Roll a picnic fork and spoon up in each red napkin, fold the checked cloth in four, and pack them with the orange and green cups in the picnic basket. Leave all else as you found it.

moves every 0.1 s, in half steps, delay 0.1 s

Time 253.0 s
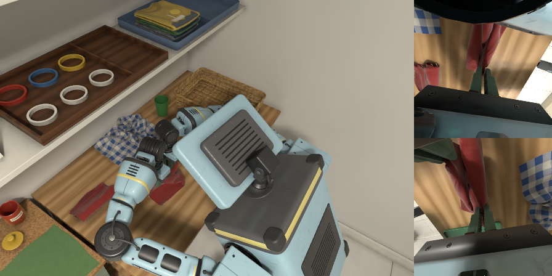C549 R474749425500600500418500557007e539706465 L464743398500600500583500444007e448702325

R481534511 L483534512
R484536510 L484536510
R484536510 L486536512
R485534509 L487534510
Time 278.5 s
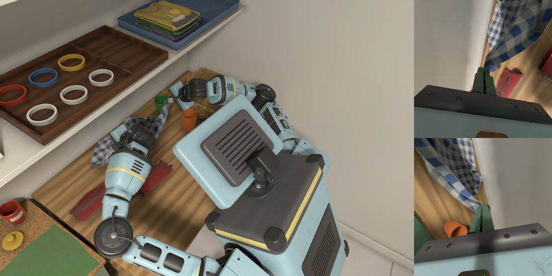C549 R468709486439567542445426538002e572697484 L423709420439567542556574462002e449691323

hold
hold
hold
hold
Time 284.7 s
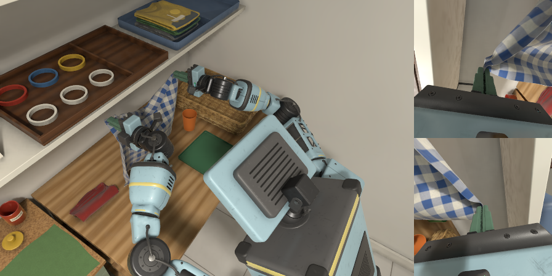C549 R479670484418512556490401507002e593696461 L429670412418512556510599493002e474685308

L500500500
L500502500502500501500
R500500500
L500500500500500500500
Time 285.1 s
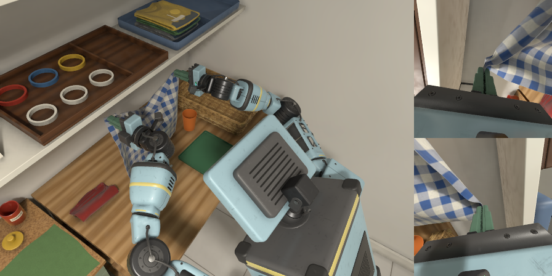C549 R479669483418511556491401506002e593696462 L430669412418510556508599494002e474684307

hold
hold
hold
hold
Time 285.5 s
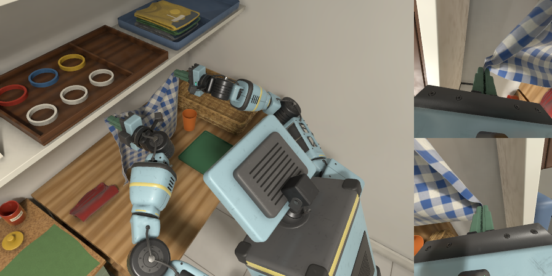C549 R479669483418511556491401506002e593696462 L430669412418510556508599494002e474684307

hold
hold
hold
hold
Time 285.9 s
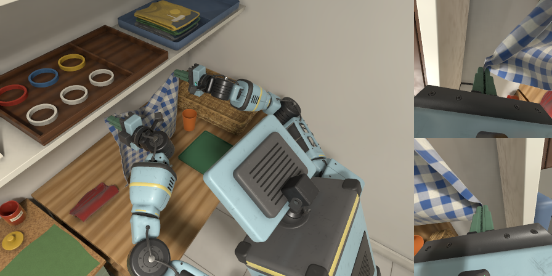C549 R479669483418511556491401506002e593696462 L430669412418510556508599494002e474684307

hold
hold
hold
hold
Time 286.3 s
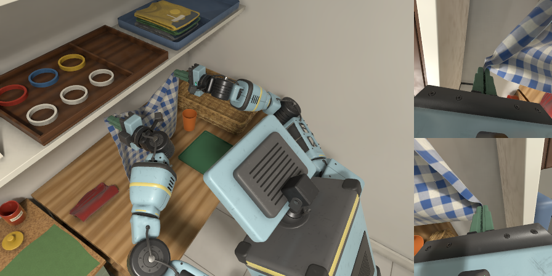C549 R479669483418511556491401506002e593696462 L430669412418510556508599494002e474684307

hold
hold
hold
hold
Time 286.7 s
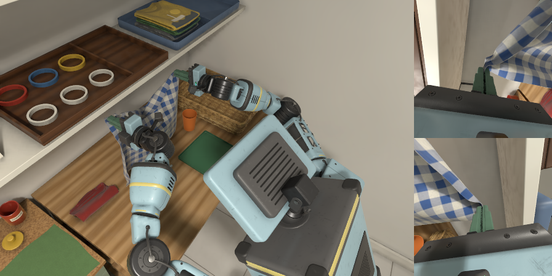C549 R479669483418511556491401506002e593696462 L430669412418510556508599494002e474684307

hold
hold
hold
hold
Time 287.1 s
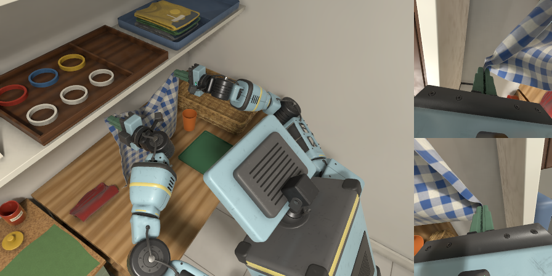C549 R479669483418511556491401506002e593696462 L430669412418510556508599494002e474684307

hold
hold
hold
hold
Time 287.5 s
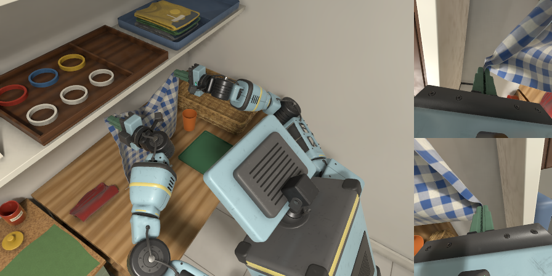C549 R479669483418511556491401506002e593696462 L430669412418510556508599494002e474684307

hold
hold
hold
hold
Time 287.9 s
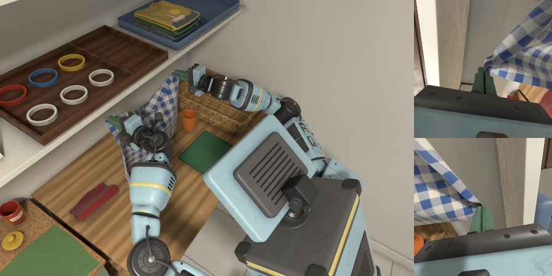C549 R479669483418511556491401506002e593696462 L430669412418510556508599494002e474684307

hold
hold
hold
hold
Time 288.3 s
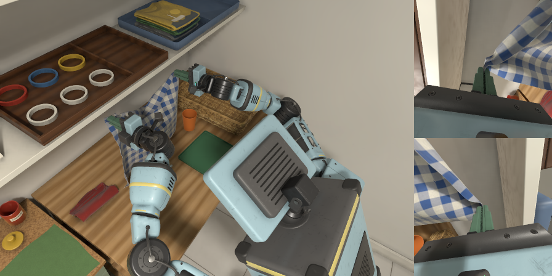C549 R479669483418511556491401506002e593696462 L430669412418510556508599494002e474684307

hold
hold
hold
hold
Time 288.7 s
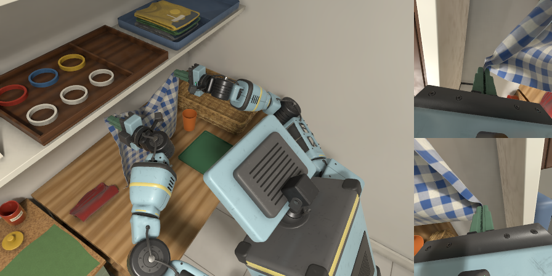C549 R479669483418511556491401506002e593696462 L430669412418510556508599494002e474684307

hold
hold
hold
hold
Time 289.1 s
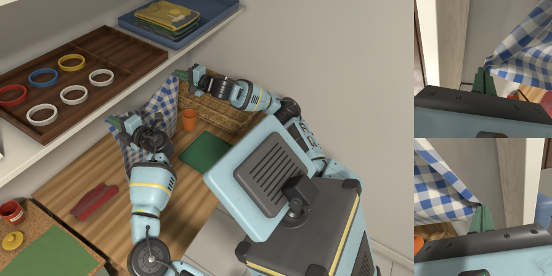C549 R479669483418511556491401506002e593696462 L430669412418510556508599494002e474684307

hold
hold
hold
R500482500503500505500 L500482500503500502500
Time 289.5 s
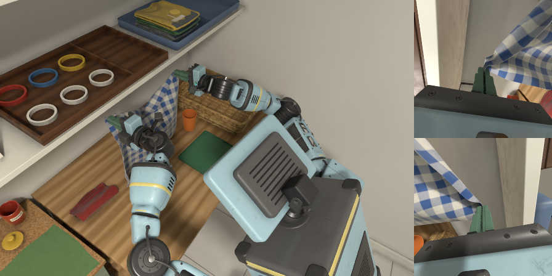C549 R479669483418511556491401506002e593696462 L430669412418510556508599494002e474684307

R501466498507500508500 L501464498505500507500
R511464493505500507500 L509464492
R518472486503500505500 L518472486502500504500
R532478479 L530478478
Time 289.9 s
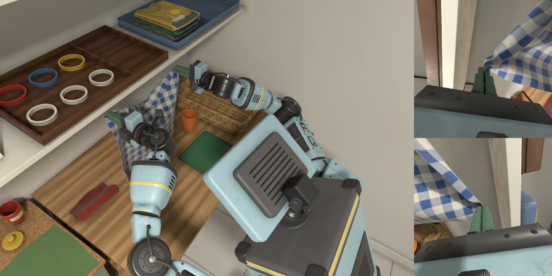C549 R480663482418506557495400503002e593695461 L431663411418507557506600496002e475683307

R541478471500500500500 L539478470e499480472
R539470470498500496500 L537472468500500497500
R530462475497500495500 L528464471497500495500
R516454482496500492500 L514454478493500492500
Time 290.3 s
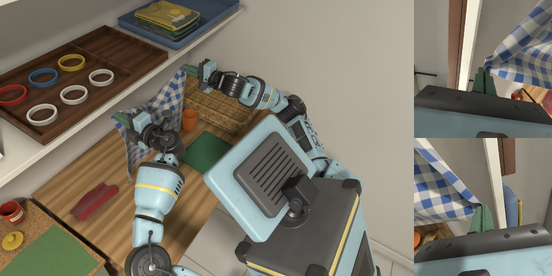C549 R488657476418507557494400504002e598693462 L439657404418507557506600496002e475679302

R507448488493500489500 L504446482495500491500
R507446488491500488500e484448478 L500444480493500489500
R510450485491500488500 L501448473491500488500
R514456483491500488500 L503454467491500485500
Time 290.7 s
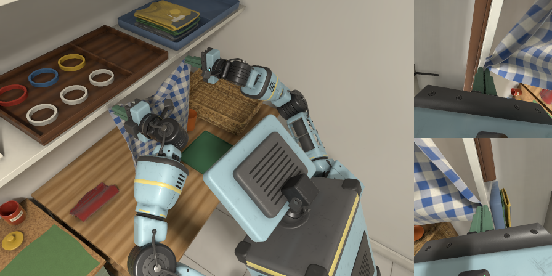C549 R491645473419516556487401509002e596684459 L440645400419516556513599491002e478672301

R515466481491500485500 L503468464491500485500e507488498
R519478479490500484500 L505480461490500487500e502494497
R520490478490500484500 L506490459488498486500e501496496
R523496477491500485500 L509492459491498485500e498500496
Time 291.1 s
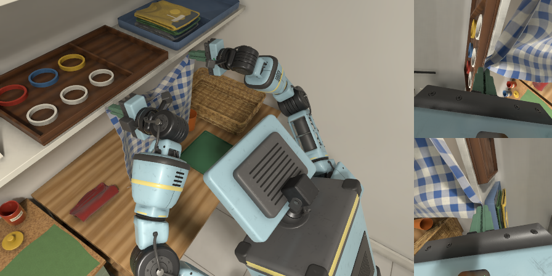C549 R494639470421527554477404515002e594675454 L441639393421528555523596484002e480668300

R523498480493500489500 L510498465491500488500
R513500490495500493500 L506502479495500493500
L502500494
hold
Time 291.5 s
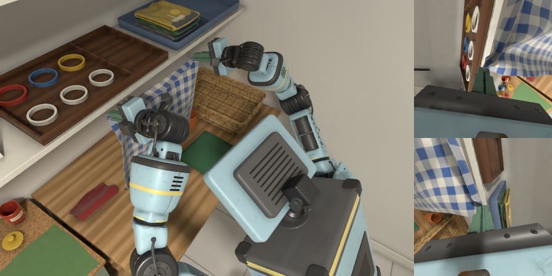C549 R498639465423537552469407521002e594672453 L443638385424537553531593479002e480668299

R500500500
hold
hold
hold
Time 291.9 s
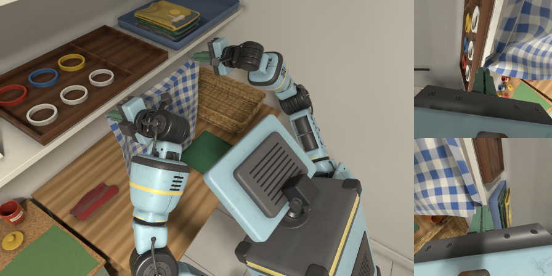C549 R498639465423537553469407521002e594672452 L443639385424537553531593479002e480668299

hold
hold
hold
hold
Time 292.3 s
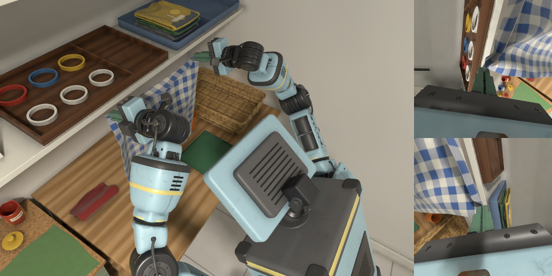C549 R498639465423537553469407521002e594672452 L443639385424537553531593479002e480668299

hold
hold
hold
B500501500
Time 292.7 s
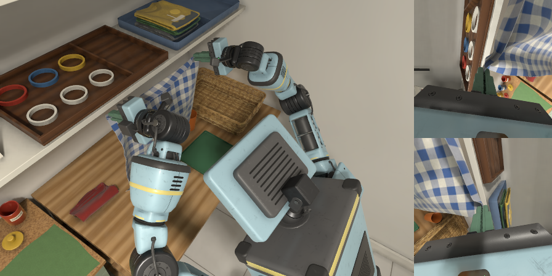C549 R498639465423537553470407521002e594672452 L443639385424537553531593479002e480668299

B500506500
B500513500
B500521500
B500527500
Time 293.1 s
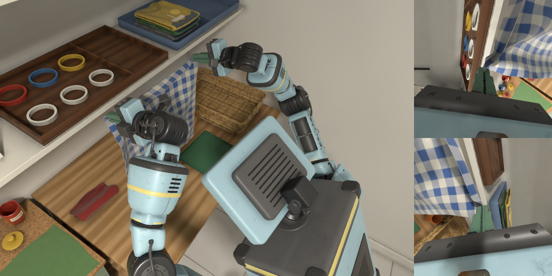C549 R496639463423537552470407521002e592672450 L441639383423537553530593479002e478668296

B500530500
B500530500
B500527500
L502500501498500499500 B500522500
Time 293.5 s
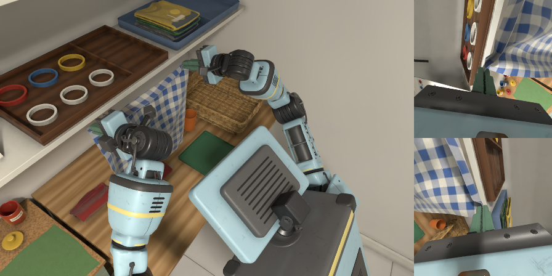C549 R488639451423537553469407520002e585672440 L433639371424537553531593479002e471668286

B500516500
B500508499
hold
hold
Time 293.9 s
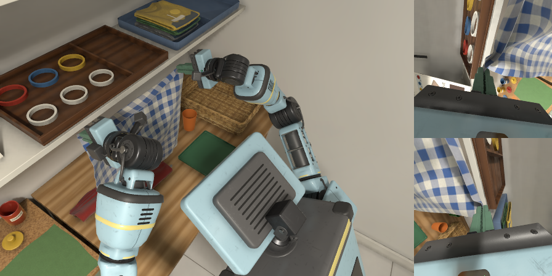C549 R485639446423537553469407520002e581672434 L430639366424538553531593479002e467668280

hold
hold
hold
hold
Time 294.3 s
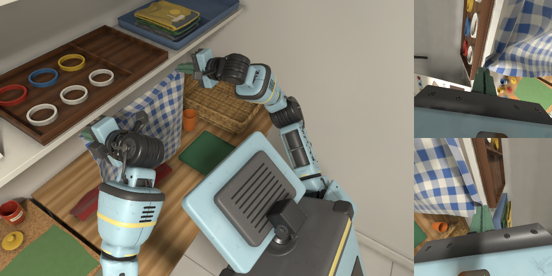C549 R485639447423537553470407521002e581672434 L430639367424538553531593478002e467668281

hold
hold
hold
R499506494498500499500 L498506493498500499500
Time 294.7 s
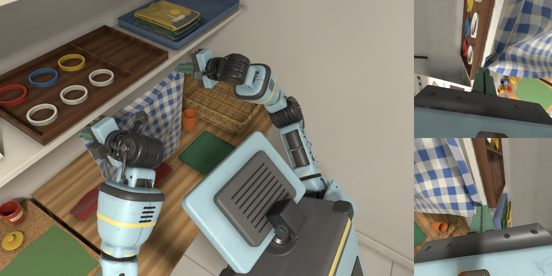C549 R485639447423537553470407521002e581672434 L430639367424538553531593478002e467668280

R499512492498500496500 L497512488498500496500
R497518488497500495500 L495518483497500495500
R497520485495500493500 L495520481497500495500
R498522483495500493500 L494522478497500495500
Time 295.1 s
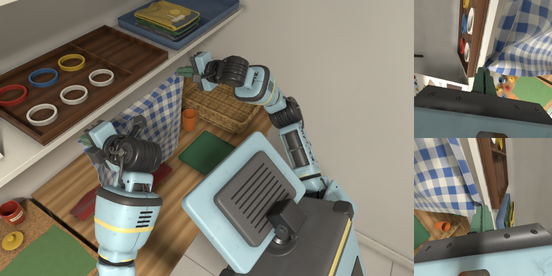C549 R485642445424540552467408522002e581672434 L430642364425541552533591477002e466669279

R499522482495500493500 L494522478495500493500
R499524482495500493500 L493524477495500493500
R496524482495500493500 L494524478495500493500
R496524482496500492500 L493524477496498492500
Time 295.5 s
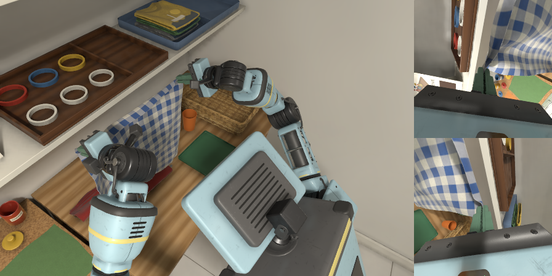C549 R485647441426545550463411526002e580673434 L428647359427545551537589474002e464672275

R498524483496500492500 L493524477496498492500
R500522484495500493500 L494522478495500493500
R500520487495500493500 L496520479497500495500
R499518489497500495500 L496518482497500495500
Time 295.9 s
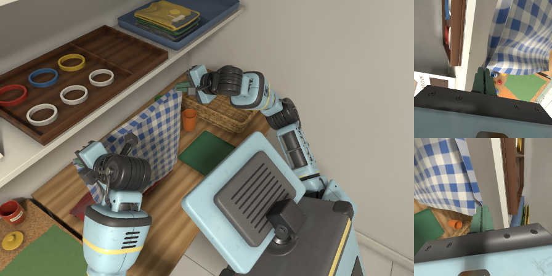C549 R484652437429551548458414529002e578674434 L427652355429551549542586471002e462674271

R497514490498502496500 L494514485
R499508494 L497508490497500498500
R501502498498500499500
R503500502
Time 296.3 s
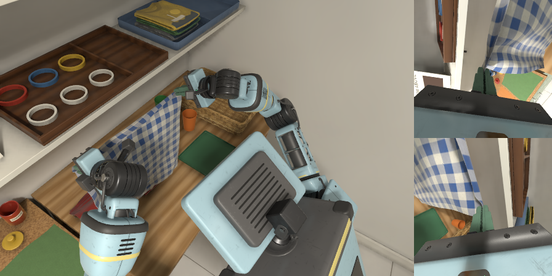C549 R484654435430553548456415530002e577674433 L427654352431553548544585470002e460676268

hold
hold
hold
hold
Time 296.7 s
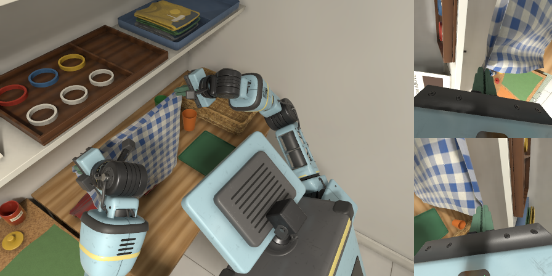C549 R484654435430553547456415530002e577674433 L427654352431554548544584470002e461676268

hold
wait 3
R500510503500502497500 L497508500498498499500
R498522503498502496500 L498520503497498498500
R498528503499502494500 L498526503497498495500
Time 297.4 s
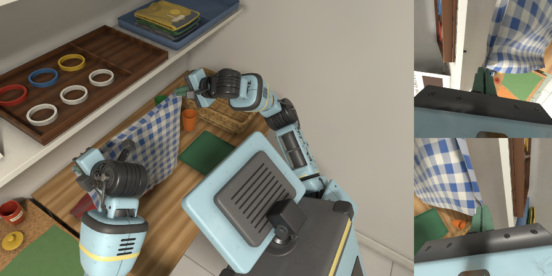C549 R484655435430554547456416531002e577674433 L427655352431554548544584469002e460676268

R500530503498502493500 L497528500497498495500
R502532501495502493500e503508505 L501532498497500495500
R503534500495500493500e505508507 L501534498495500493500
R504536498496500492500e507510508 L502536497495498493500
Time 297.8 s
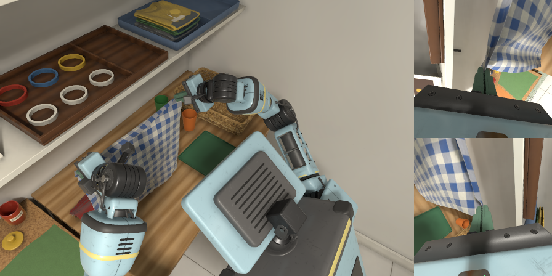C549 R483662435433558547453418533002e577676435 L426661353432558546548582468002e459679268

R507538498496500492500 L507538495495498493500
R513536493496500492500 L512536491493500492500
R520532488495502491500 L518532486492500491500e498504486
R527528485493502489500 L525530481493500489500
